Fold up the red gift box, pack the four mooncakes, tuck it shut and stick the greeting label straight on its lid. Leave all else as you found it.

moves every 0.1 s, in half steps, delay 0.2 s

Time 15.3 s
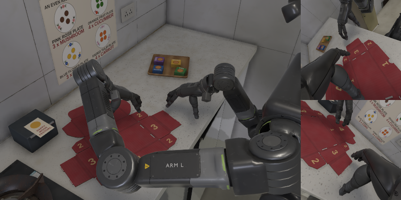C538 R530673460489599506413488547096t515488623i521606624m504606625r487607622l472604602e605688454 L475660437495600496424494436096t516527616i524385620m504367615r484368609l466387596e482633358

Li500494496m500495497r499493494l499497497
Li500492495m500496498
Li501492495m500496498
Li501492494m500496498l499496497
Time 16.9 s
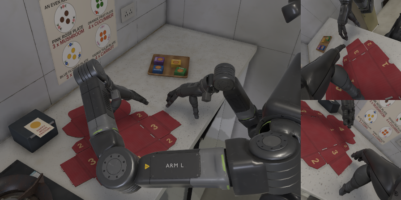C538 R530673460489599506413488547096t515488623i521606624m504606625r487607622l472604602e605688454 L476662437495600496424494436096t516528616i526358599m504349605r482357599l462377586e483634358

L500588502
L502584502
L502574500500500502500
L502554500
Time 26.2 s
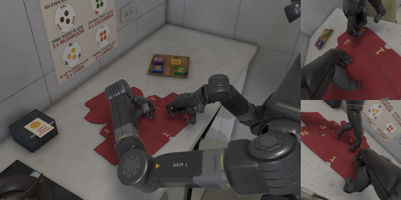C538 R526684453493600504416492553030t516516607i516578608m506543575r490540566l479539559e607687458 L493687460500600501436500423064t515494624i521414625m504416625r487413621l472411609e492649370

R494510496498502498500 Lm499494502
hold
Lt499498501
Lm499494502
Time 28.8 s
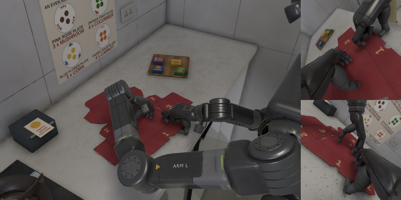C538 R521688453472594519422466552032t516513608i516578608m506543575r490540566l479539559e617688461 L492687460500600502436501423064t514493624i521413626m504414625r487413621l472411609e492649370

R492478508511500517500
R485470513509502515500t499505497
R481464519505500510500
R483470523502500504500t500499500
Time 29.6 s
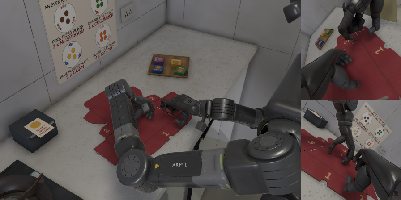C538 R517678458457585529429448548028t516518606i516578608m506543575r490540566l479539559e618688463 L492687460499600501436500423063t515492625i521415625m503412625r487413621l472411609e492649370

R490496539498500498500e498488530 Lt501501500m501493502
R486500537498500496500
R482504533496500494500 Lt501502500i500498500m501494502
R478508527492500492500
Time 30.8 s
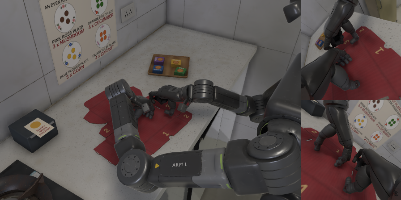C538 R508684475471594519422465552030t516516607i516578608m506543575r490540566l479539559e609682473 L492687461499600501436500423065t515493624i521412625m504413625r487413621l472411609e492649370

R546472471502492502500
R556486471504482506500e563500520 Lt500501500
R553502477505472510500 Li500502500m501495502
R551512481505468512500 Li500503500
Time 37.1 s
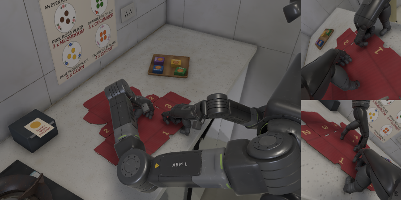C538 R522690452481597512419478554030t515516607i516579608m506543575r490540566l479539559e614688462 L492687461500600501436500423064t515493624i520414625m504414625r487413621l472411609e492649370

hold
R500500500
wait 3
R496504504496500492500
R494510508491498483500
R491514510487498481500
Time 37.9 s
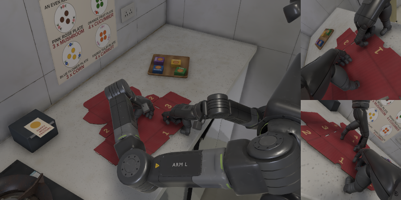C538 R522690452482598512418478554030t515516607i516579608m506543575r490540566l479539559e613688461 L492687461500600501436500423064t515493624i520414625m504414625r487413621l472411609e492649370

R491514510489498483500e475490517
R487512511493500490500e479490521
R485508515498500496500
R491502512507500510500
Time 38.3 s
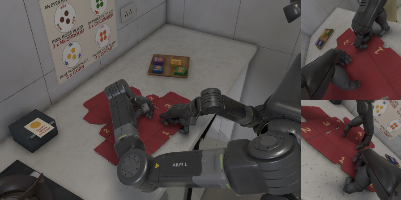C538 R521692453493600504416492554030t516516607i516579608m506543575r490540566l479539559e608686464 L492687461499600501436500423064t514493624i520414625m504414625r487413621l472411609e492649370

R496494508517500525500
R498492504518500527500t500501499
R498490504515500523500
R498488504513500519500
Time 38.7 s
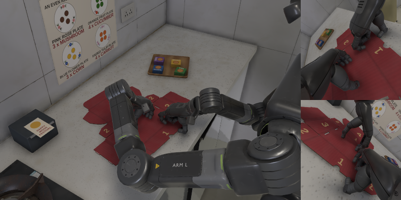C538 R520691455484598510417481553032t516514608i516579608m506543575r490540566l479539559e612686465 L492687461499600501436500423064t514493624i520414625m504414625r487413621l472411609e492649370

R498488504511500519500t499502499
R498486504511500519500
R498484504511500519500
R498484502511500519500t498503499
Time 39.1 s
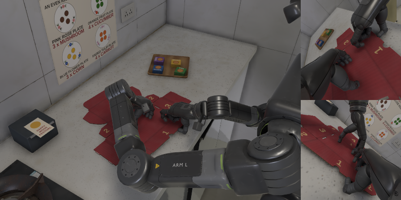C538 R520689455473595518420468551032t517514607i516579608m506543575r490540566l479539559e616687465 L492687461499600501436500423064t514493624i520414625m504414625r487413621l472411609e492649370

R496482504511500519500
R491474510511500515500
R485466515507500510500e491492514
R481466525504502506500e481490519
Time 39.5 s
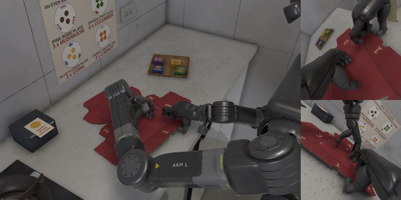C538 R520685455460588525425453547031t516515607i516579608m506543575r490540566l479539559e621687465 L492687461499600501436500423064t514493624i520414625m504414625r487413621l472411609e492649370

R478472533502502504500t498504498
R482482541
R485490547
R487494551
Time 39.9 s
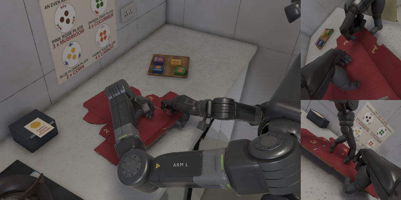C538 R517679458457586527428449547031t517515607i516579608m506543575r490540566l479539559e618686467 L492687461499600501436500423064t514493624i520413625m504414625r487413621l472411609e492649370

R489494547
R485496543500500498500
R482500539498500496500t497501500
R478506533496500492500t497500500
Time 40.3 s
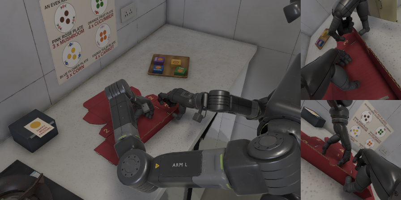C538 R515677467457586527428449547029t517517606i516579608m506543575r490540566l479539559e617683473 L492687461499600501436500423064t514493624i520413625m504414625r487413621l472411609e492649370

R474510529495500490500
R474516527493500488500t497500500
R477522525491500487500t497500500
R479526523491500487500
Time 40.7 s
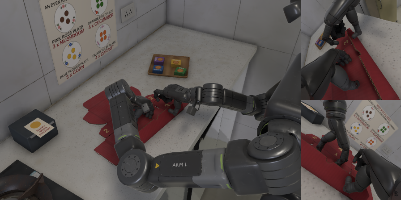C538 R511678472463590524425456548030t516516607i516579608m506543575r490540566l479539559e612681475 L492687461499600501436500423064t514493624i520413625m504414625r487413621l472411609e492649370

R481526521493500488500e481488513
R487520515496500492500t498499500
R495512510
R516498497502498498500t499500500
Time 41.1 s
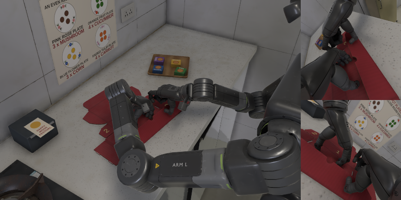C538 R508682474470593519421464551030t515516607i516579608m506543575r490540566l479539559e609680477 L492687461499600501436500423064t514493624i520413625m504414625r487413621l472411609e492649370

R537486484502496500500
R551488477504486506500
R555496477505474510500
R555508481505468512500t501500500
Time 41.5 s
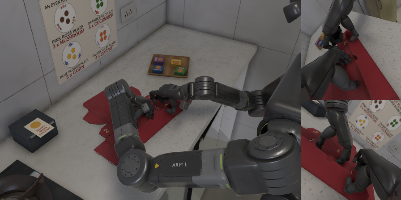C538 R511681473471594518420466550030t514516607i516579608m506543575r490540566l479539559e610680477 L492687461500600501436500423064t515493624i520414625m504414625r487413621l472411609e492649370

R549512483505468512500
R529508488504480508500
R510502495t501500500
hold
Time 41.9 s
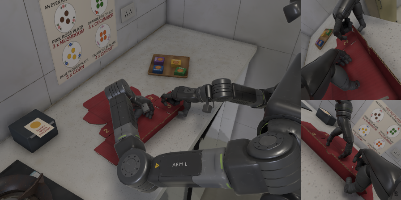C538 R522681468460590515415457530030t515516607i516579608m506543575r490540566l479539559e631678483 L492687461499600501436500423064t515493624i520414625m504414625r487413621l472411609e492649370

hold
hold
hold
Re501506490
Re502526462
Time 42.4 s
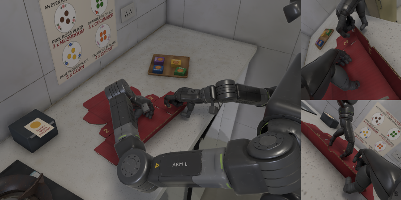C538 R523681468459590514415456529031t516515607i516579608m506543575r490540566l479539559e631677483 L492687461500600501436500423064t515493624i520414625m504414625r487413621l472411609e492649370

Re502542432
R498500500e499546418
Re495540414
Re491536409
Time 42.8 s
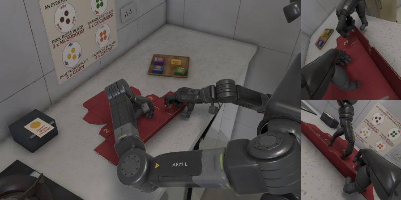C538 R523681468459590514415457529031t516515607i516579608m506543575r490540566l479539559e632682476 L492687461500600501436500423064t515493624i520414625m504414625r487413621l472411609e492649370

Re487530407
Re485524413
hold
Re497504480
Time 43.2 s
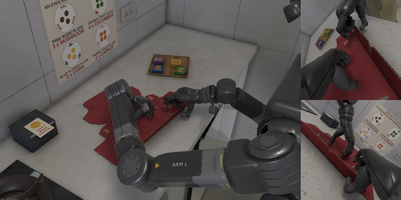C538 R523681468459590514415457529031t516515607i516579608m506543575r490540566l479539559e629691453 L492687461499600501436500423064t515493624i520414625m504414625r487413621l472411609e492649370

hold
hold
hold
R519512523500486500500 L502504492
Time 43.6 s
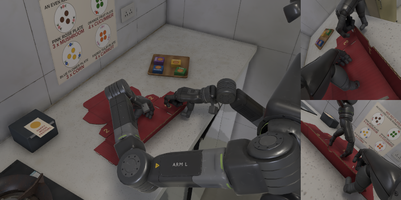C538 R523681468459590514415456529031t516515607i516579608m506543575r490540566l479539559e629691451 L492687461499600501436500423064t514493624i520414625m504414625r487413621l472411609e492649370

R537522546500472500500 L501486486
R531516556500468500500 L494480472496498502500i501501500
R513502549500470500500 L489482455500496502500e483494453
R500496528500482500500 L487502451500496500500
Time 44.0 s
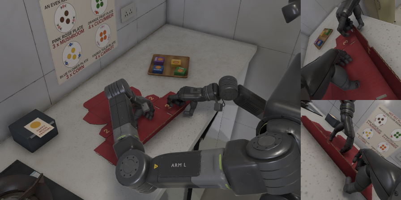C538 R527684474458590509412457518031t516515607i516579608m506543575r490540566l479539559e636688459 L492686459499600499436499423063t515492624i521414625m504414625r487413621l472411609e492648369

L488518463i500499500
L495528480
R502500498 L500530492500498500500
L502528496
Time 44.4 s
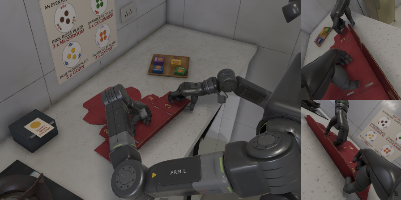C538 R527684478457590505410457508031t516515607i516579608m506543575r490540566l479539559e641682472 L490687451499600500438499422064t515492624i521414625m504413625r487413621l472411609e490649360

L500528496
hold
Li499499501m500499501
hold
hold
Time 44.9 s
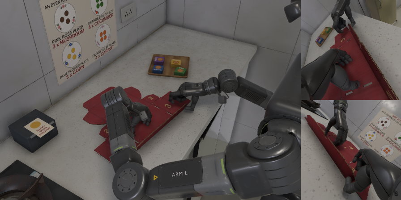C538 R528684478457590505410456509031t516515607i516579608m506543575r490540566l479539559e642682472 L490687451499600501438500421064t515493624i521414625m504414625r487413621l472411609e490650360

hold
R496500502 Lm500499501
Lt501499501i499498500
hold
hold
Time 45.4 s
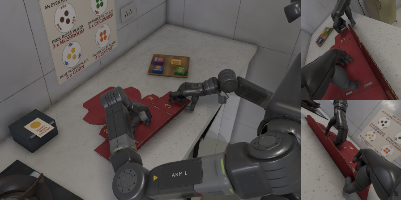C538 R528684478457590505410456509031t516515607i516579608m506543575r490540566l479539559e641682472 L490687451500600501438501421063t515493624i521415626m504414625r487413621l472411609e490650360

hold
hold
R479494511500484508500 Li500497500
R461486518499470514500 Lm500498501
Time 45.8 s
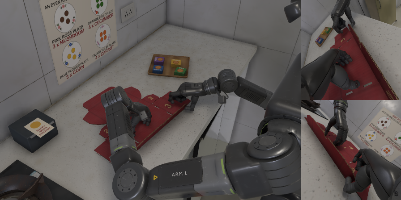C538 R528684478457590505410456509031t516515607i516579608m506543575r490540566l479539559e641682472 L490687451499600501438500421063t515493625i521415625m504414625r487413621l472411609e490650360

R453484519499464518500
R449486511497464520500e478462563 Lt501500500
R450488499497464520500e471468550
R453490487497464518500e464478536
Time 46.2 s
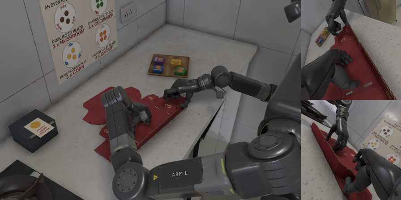C538 R519681480447584493416446489031t516515607i516579608m506543575r490540566l479539559e639675485 L490687451499600501438500421063t515493625i521414625m504414625r487413621l472411609e490650360

R459490474495464518500
R466492462493464516500 Lt501500500i499496500
R477496451496464508500
R487502445502462498500
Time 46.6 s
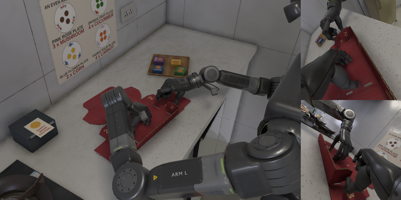C538 R511679475441577476429436471031t516515607i516579608m506543575r490540566l479539559e631672490 L490687451499600501438500421063t515493625i521414625m504414625r487413621l472411609e490650360

R497508444507462490500
R505512446507466488500 Lm500497502
R506510466504478492500
R503504488
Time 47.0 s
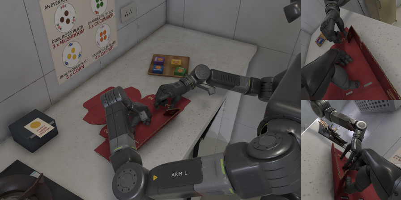C538 R510680464450579465436439453031t516515607i516579608m506543575r490540566l479539559e624672490 L490687451499600501438500421063t515493624i521414625m504414625r487413621l472411609e490650360

Lt501500500
hold
Li500498500
hold
